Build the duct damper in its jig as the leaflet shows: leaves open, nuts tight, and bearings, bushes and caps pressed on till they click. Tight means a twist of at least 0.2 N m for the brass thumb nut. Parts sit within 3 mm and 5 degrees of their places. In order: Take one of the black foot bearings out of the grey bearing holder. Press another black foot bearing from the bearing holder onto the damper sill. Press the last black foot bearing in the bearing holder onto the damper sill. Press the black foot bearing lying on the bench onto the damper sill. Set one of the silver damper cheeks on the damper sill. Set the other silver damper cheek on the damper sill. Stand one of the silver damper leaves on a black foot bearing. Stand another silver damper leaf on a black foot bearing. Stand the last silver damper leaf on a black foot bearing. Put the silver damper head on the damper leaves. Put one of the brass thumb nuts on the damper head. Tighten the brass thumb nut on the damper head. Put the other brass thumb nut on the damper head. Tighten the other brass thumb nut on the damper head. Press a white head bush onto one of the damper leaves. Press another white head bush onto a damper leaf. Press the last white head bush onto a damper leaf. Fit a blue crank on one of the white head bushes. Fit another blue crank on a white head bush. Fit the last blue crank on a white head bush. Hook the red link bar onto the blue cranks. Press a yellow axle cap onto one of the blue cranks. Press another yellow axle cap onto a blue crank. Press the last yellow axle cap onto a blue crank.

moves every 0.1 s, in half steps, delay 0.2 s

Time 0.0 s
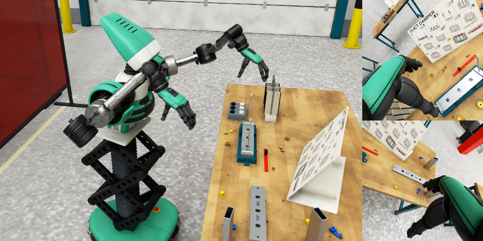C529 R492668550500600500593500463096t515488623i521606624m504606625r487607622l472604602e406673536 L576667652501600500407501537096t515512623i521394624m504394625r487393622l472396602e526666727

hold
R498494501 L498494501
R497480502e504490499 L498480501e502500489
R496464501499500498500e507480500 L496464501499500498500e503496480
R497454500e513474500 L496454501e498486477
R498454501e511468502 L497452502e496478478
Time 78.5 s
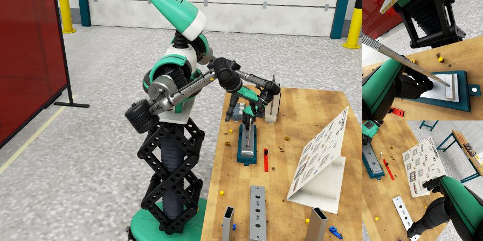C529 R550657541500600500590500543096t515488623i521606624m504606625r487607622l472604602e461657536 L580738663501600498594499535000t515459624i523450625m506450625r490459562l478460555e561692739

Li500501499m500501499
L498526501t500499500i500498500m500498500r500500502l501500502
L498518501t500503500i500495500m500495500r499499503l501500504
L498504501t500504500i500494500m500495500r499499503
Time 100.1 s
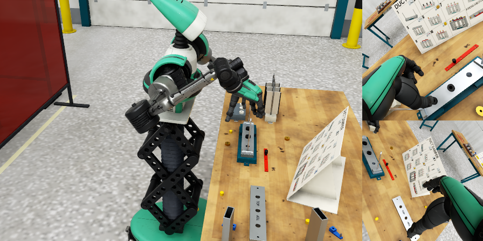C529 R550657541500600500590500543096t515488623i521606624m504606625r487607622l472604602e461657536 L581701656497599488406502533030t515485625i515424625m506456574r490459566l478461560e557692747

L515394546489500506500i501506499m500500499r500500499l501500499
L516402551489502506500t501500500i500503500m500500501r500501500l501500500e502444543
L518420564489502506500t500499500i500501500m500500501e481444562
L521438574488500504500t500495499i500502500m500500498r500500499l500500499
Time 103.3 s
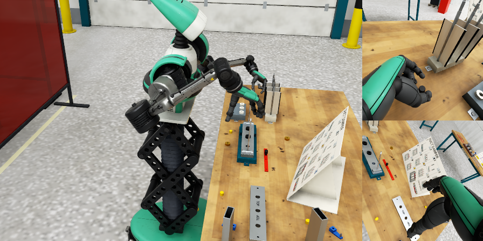C529 R550657541500600500590500543096t515488623i521606624m504606625r487607622l472604602e461657536 L609739769474570434407500537019t515477624i516429625m506457574r490460566l478461560e533697765

L500500500
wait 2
L501500502
L502502503
L502504503
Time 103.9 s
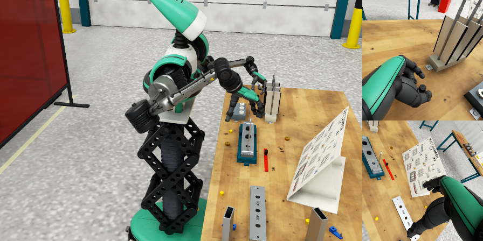C529 R550657541500600500590500543096t515488623i521606624m504606625r487607622l472604602e461657536 L609740769474571434407500537019t515477624i516429625m506457574r490460566l478461560e533697765

L502506503
L502508503
L501510502
L500512500
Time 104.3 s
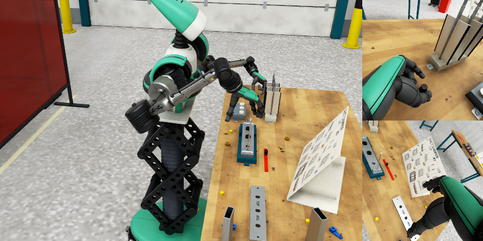C529 R550657541500600500590500543096t515488623i521606624m504606625r487607622l472604602e461657536 L610741770474571434407500537019t515477624i516429625m506457574r490460566l478461560e534696765

L500512500
L500510500
L500510500
L500512500
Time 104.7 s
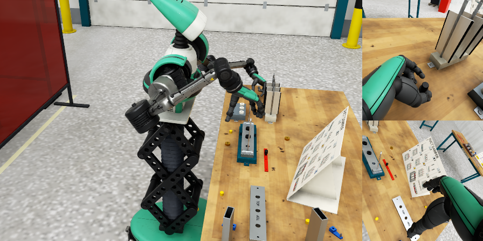C529 R550657541500600500590500543096t515488623i521606624m504606625r487607622l472604602e461657536 L610743770474571434407500537019t515477624i516429625m506457574r490460566l478461560e535696764

L500510500
L500508500
L500506500
hold
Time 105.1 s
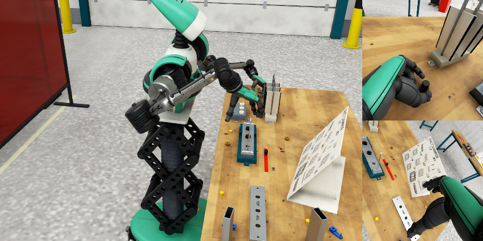C529 R550657541500600500590500543096t515488623i521606624m504606625r487607622l472604602e461657536 L610746770474571434407500537019t515477624i516429625m506457574r490460566l478461560e536696764

hold
Lt500499500i500501500
Lt500496500i500504500
hold
Lt500496500i500504500
Lt500497500i500504500
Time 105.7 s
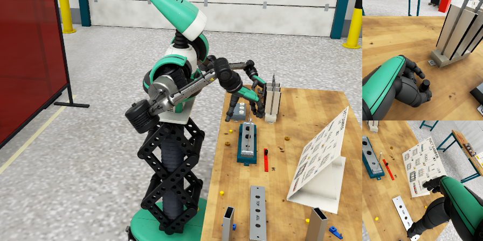C529 R550657541500600500590500543096t515488623i521606624m504606625r487607622l472604602e461657536 L610746770474571434407500537016t515475624i516431625m506457574r490460566l478461560e537696764

Lt500497500i500504500
Lt500497500i500504500
Lt500497500i500504500
Lt500497500i500504500
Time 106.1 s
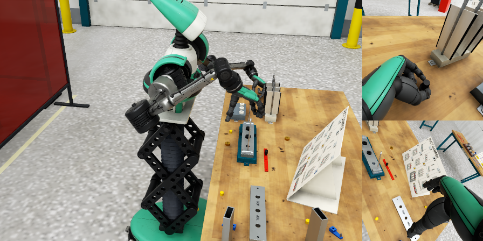C529 R550657541500600500590500543096t515488623i521606624m504606625r487607622l472604602e461657536 L610746770474571434407500537010t515471624i516436625m506457574r490460566l478461560e536696764

Lt499497500i500505500
Lt500499500i500502500
Lt500495499i500505498m500500499r500500499l501500499
Lt501491497i502509496m500500497r500500497l501500497
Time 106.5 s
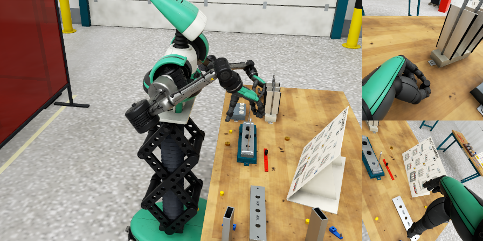C529 R550657541500600500590500543096t515488623i521606624m504606625r487607622l472604602e461657536 L610746770474571434407500537006t515469624i516439626m506457574r490460566l478461560e536696764

Lt501490497
Lt501489497i502509497m500500497r500500497l501500497
Lm500500497r500500497l501500497
Li501510497m500500497r500500497
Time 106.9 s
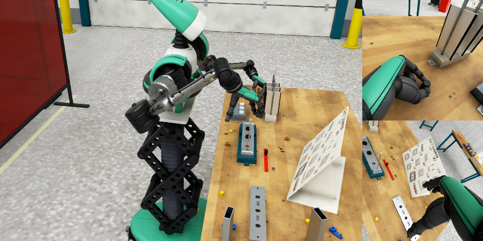C529 R550657541500600500590500543096t515488623i521606624m504606625r487607622l472604602e461657536 L610746770474571434407500537005t515468624i516441625m506457571r490460563l479461557e536696764

Lm500500497r500500497l500500498
Li501511497m500500497r500500497l500500498
Lt501489497m500500497l500499498
Lm500500497r499499498
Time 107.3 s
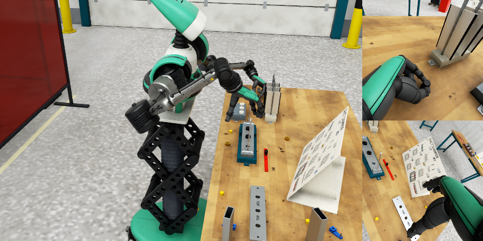C529 R550657541500600500590500543096t515488623i521606624m504606625r487607622l472604602e461657536 L610746770474571434407500537004t515468624i516441625m506456567r491460560l479461554e536696764

hold
Lm500499498l500499499
hold
Lr500499499l500499499
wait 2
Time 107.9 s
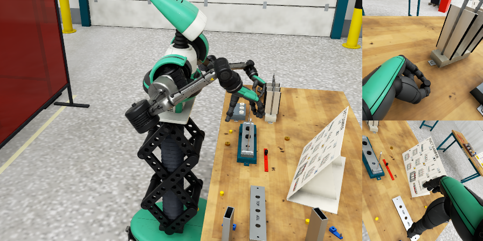C529 R550657541500600500590500543096t515488623i521606624m504606625r487607622l472604602e461657536 L610746770474571434407500537005t515468624i516441625m507455563r490459557l478459551e536696764

L500492500r500498499
L500486500
L498478501507498500500
L498472501513494498500
L498470501524492492500
L498474501534488489500
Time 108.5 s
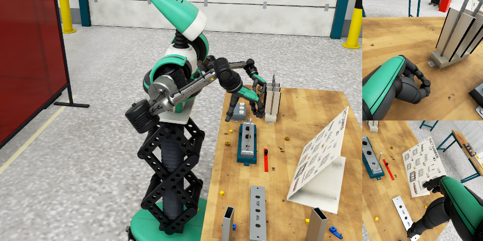C529 R550657541500600500590500543096t515488623i521606624m504606625r487607622l472604602e461657536 L610742770476574438406499535005t515468624i516441625m507455563r490457556l478459551e531698765

L497484500543484488500
L497492500552482486500
L498496497556482485500
L498498497558482487500
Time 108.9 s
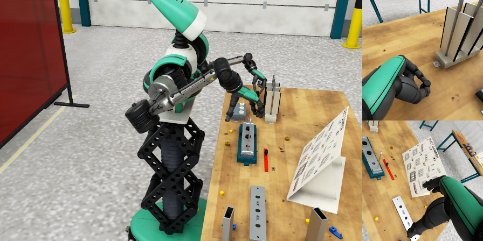C529 R550657541500600500590500543096t515488623i521606624m504606625r487607622l472604602e461657536 L610739771487590458403498525005t515468624i516441625m507455563r490457556l478458551e516702767

L499500498557482489500
L500500497560482493500
L503502498559482495500
L503502498559484495500
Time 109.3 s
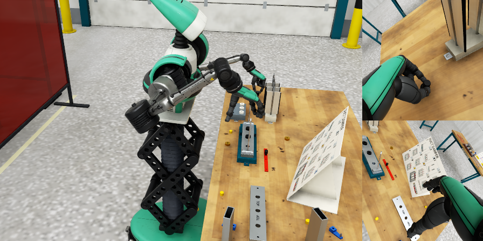C529 R550657541500600500590500543096t515488623i521606624m504606625r487607622l472604602e461657536 L610739772498600498401498511005t515468624i516441625m507455563r490457556l478458551e504703767

L502504499562484499500
L503506500561482501500
L506512501556482501500
L504518502548484501500
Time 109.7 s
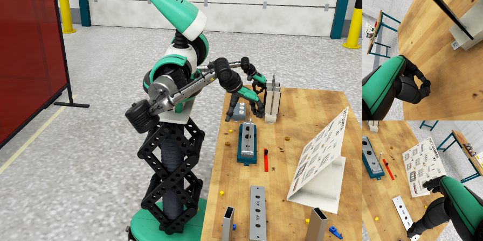C529 R550657541500600500590500543096t515488623i521606624m504606625r487607622l472604602e461657536 L611739774497591541400498497005t515468624i516441625m507455563r490457556l478458551e505703767

L501522502538488501500
L501524502527492502500
L500524500514496502500
L500518500506498501500
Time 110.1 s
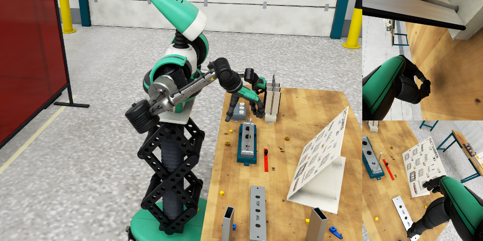C529 R550657541500600500590500543096t515488623i521606624m504606625r487607622l472604602e461657536 L611743775491574567401501486005t515468624i516441625m507455563r490457556l478459551e511706764

L500510500503500500500
hold
hold
hold
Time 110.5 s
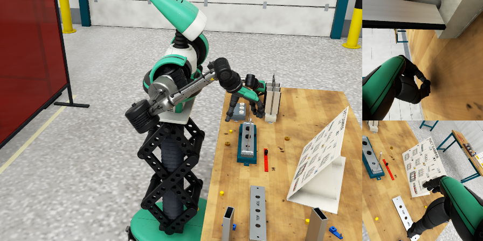C529 R550657541500600500590500543096t515488623i521606624m504606625r487607622l472604602e461657536 L611746775489571570401500484005t515468624i516441625m507455563r490457556l478458551e511707763

L500500500503500500500
L500500500508500501500
L500502497514500502500
L500502497518500504500
L500502497518500504500
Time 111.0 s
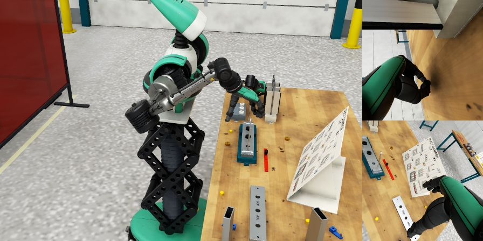C529 R550657541500600500590500543096t515488623i521606624m504606625r487607622l472604602e461657536 L611746775489567573401501484005t515468624i516441625m507455563r490457556l478458551e512707762

L500502500516500501500
L500504500508500501500
L500508500
L500508500
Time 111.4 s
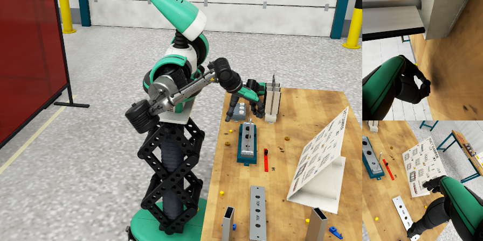C529 R550657541500600500590500543096t515488623i521606624m504606625r487607622l472604602e461657536 L611746775488558580401501484005t515468624i516441625m507455563r490457556l478458551e514708761

L500508500
L500508500
L500508500
L499506498
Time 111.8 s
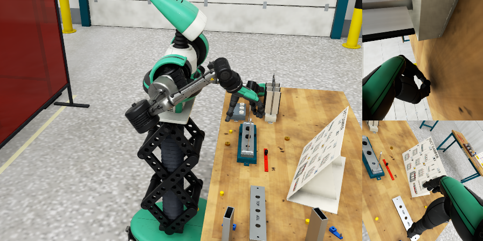C529 R550657541500600500590500543096t515488623i521606624m504606625r487607622l472604602e461657536 L611748775487558580401500484005t515468624i516441625m507455563r490457556l478458551e514708761

L499506498
L500508500
L500500500
hold
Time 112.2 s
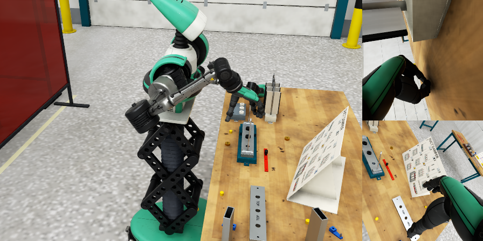C529 R550657541500600500590500543096t515488623i521606624m504606625r487607622l472604602e461657536 L611749775487558580401500484005t515468624i516441625m507455563r490457556l478458551e514709760

hold
hold
hold
hold
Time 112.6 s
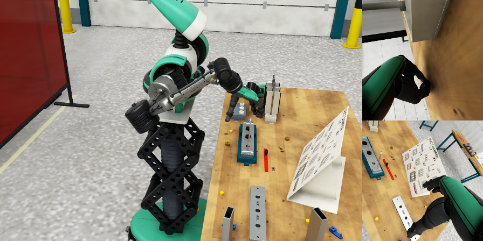C529 R550657541500600500590500543096t515488623i521606624m504606625r487607622l472604602e461657536 L611749775487558580401500484005t515468624i516440625m507455563r490457556l478458551e514709760

Lt502490497i501510497
Lt501496499i501504499
Lt500501500i500499500
hold
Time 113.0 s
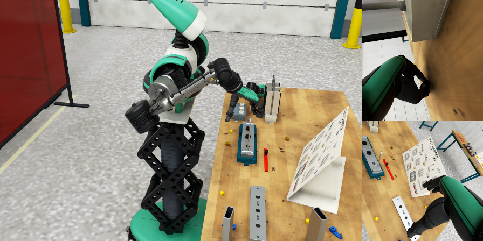C529 R550657541500600500590500543096t515488623i521606624m504606625r487607622l472604602e461657536 L611749775487558580401500484005t515468624i516440625m507455563r490457556l478458551e514709760

Lt500501500i500499500
Lt500502500i500498500
Lt500504500i500496500
Lt500507500i499493500m500502503r500500503l500501501
Lt500504500m500501507r500501504l500502505
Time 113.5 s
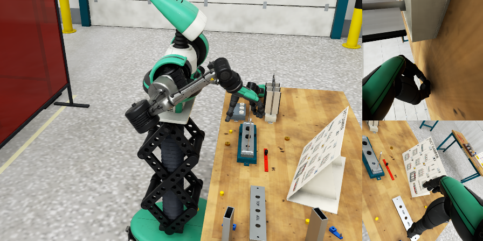C529 R550657541500600500590500543096t515488623i521606624m504606625r487607622l472604602e461657536 L611749775487558580401500484010t515471624i516437626m507455563r490457556l478458551e514709760

Lm500499506r500502507l500501504
Lm500500503r500501504l500501503
Lm500500502r500499503l500500502
Lm500500502r500500502
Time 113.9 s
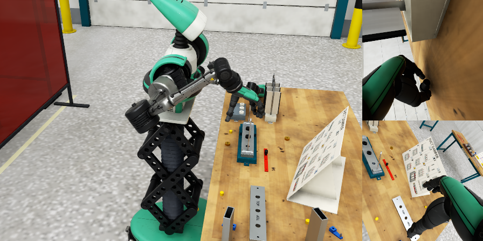C529 R550657541500600500590500543096t515488623i521606624m504606625r487607622l472604602e461657536 L611749775487558580401500484017t515475624i515431626m507456569r490459562l478460555e514709760

Lm500500502l501500502
Lm500500502
Lm499500502r500501501l500500502
Lm499500502r500501501l500500502
Lm500500502r500501501
Lr500500501
hold
L500494500
L500486500
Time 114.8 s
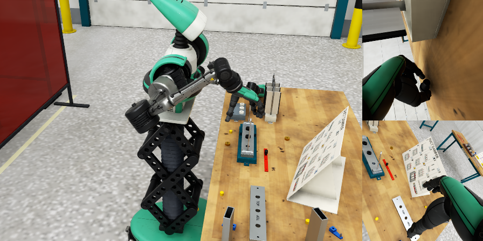C529 R550657541500600500590500543096t515488623i521606624m504606625r487607622l472604602e461657536 L611749775487558580401500484017t515475624i515431626m506457574r490460566l478461560e514709760

L500474500499500498500
L500464503494500499500t500501500
L499462506483500498500t500506500i500495499
L498462507472500496500
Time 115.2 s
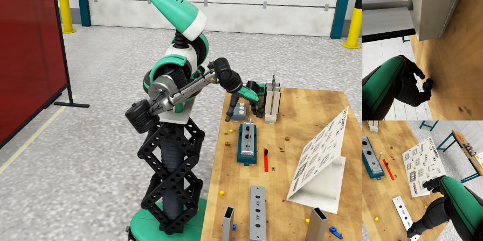C529 R550657541500600500590500543096t515488623i521606624m504606625r487607622l472604602e461657536 L611745775488559580401501484017t515475624i515431626m507457574r490460566l478461560e513708762

L497468510458500494500i500495500
L498476514447498492500
L498484517440498490500
L496488515437498490500
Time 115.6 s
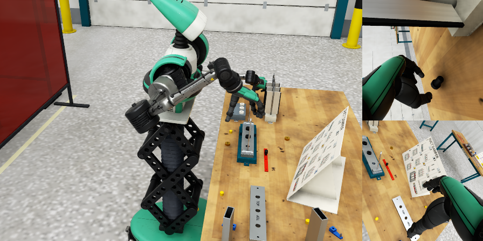C529 R550657541500600500590500543096t515488623i521606624m504606625r487607622l472604602e461657536 L611739776490577563401500485025t515481624i515425625m507457574r490460566l478461560e509705764

L496490515434498489500
L498492517434500489500
L497492520436500488500
L496494518434498489500
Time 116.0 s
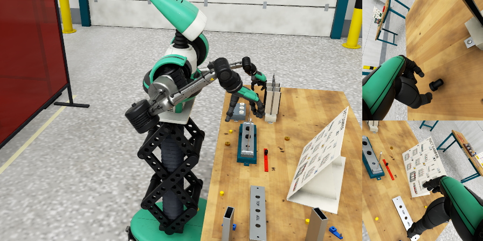C529 R550657541500600500590500543096t515488623i521606624m504606625r487607622l472604602e461657536 L610737778497598522401500484025t515481624i515425625m507457574r490460566l478461560e505706764

L498496517434498489500
L498498517434500489500
L496502515440500490500
L497508512446498491500
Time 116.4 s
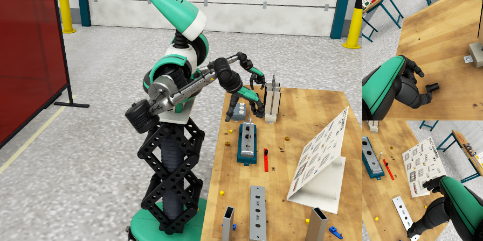C529 R550657541500600500590500543096t515488623i521606624m504606625r487607622l472604602e461657536 L610737780505596474401500483026t515481624i515425625m507457574r490460566l478461560e507708762

L497516510455498494500
L498522507468500494500
L499522506482500496500
L500520503492500499500
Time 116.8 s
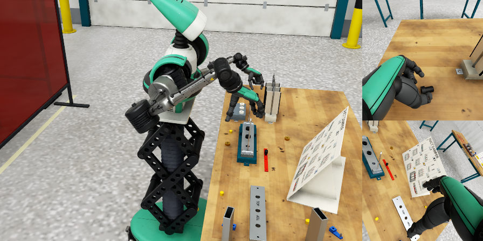C529 R550657541500600500590500543096t515488623i521606624m504606625r487607622l472604602e461657536 L610738781511580441402500483026t515481624i515425625m507457574r490460566l478461560e512709760

L500514500
hold
hold
hold
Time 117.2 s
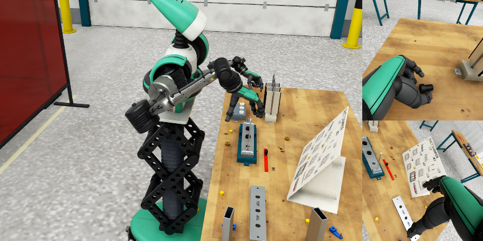C529 R550657541500600500590500543096t515488623i521606624m504606625r487607622l472604602e461657536 L610742781512576436401501483026t515481624i515425625m507457574r490460566l478461560e513710759

hold
L500500503
L501502504500502500500
L502504506501504502500
L505506506501504502500
L504508505500504500500
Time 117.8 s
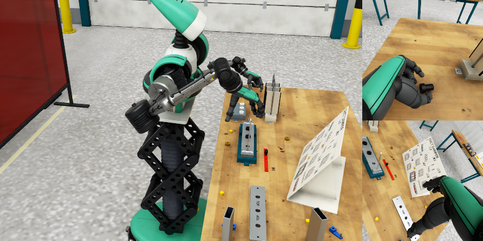C529 R550657541500600500590500543096t515488623i521606624m504606625r487607622l472604602e461657536 L610742782511576436401500484026t515481624i515425625m507457574r490460566l478461560e514709760

L502508503498504501500
L500508503
L500508500
L500510500
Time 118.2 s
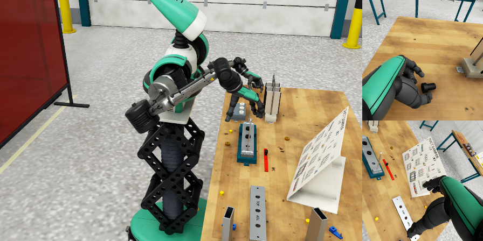C529 R550657541500600500590500543096t515488623i521606624m504606625r487607622l472604602e461657536 L610744783508576436401499487026t515481624i515425625m507457574r490460566l478461560e517708761

L500510500
L500510500
L500512500
L500510500
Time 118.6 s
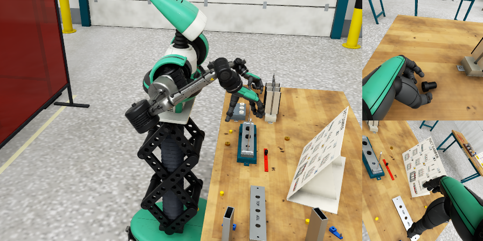C529 R550657541500600500590500543096t515488623i521606624m504606625r487607622l472604602e461657536 L610746783508576436401499487026t515481624i515425625m507457574r490460566l478461560e517708760

L500508500
L500506500
L500504500
L500502500
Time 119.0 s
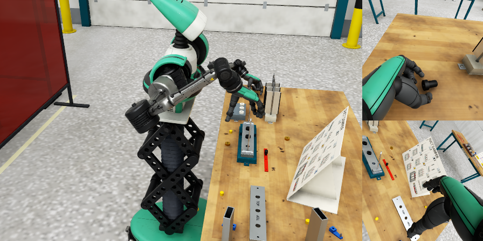C529 R550657541500600500590500543096t515488623i521606624m504606625r487607622l472604602e461657536 L610748783508576436401499487026t515481624i515425625m507457574r490460566l478461560e517708760

hold
Lt500496500i500504500
Lt500495500i500505500
Lt500495500i500505500
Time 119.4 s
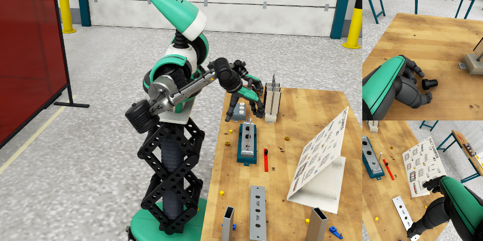C529 R550657541500600500590500543096t515488623i521606624m504606625r487607622l472604602e461657536 L610749783508576436401499487024t515480624i515426625m507457574r490460566l478461560e517708760

Lt500496500i500505500
Lt500497500i500505500
Lt500497500i500505500
Lt500496500i500506500
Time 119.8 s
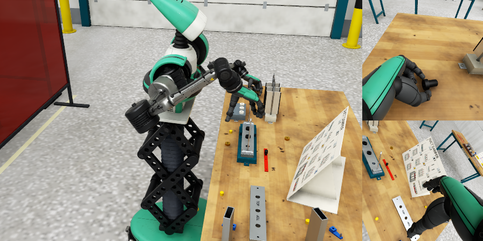C529 R550657541500600500590500543096t515488623i521606624m504606625r487607622l472604602e461657536 L610749783508576436401499487015t515475624i515432626m507457574r490460566l478461560e517708760

Lt500496500i500506500
Lt500499500i500502499
Lt500495499i501506498m500500499r500500499l500500499
Lt501491498i502510497m500500497r500500497l501500497
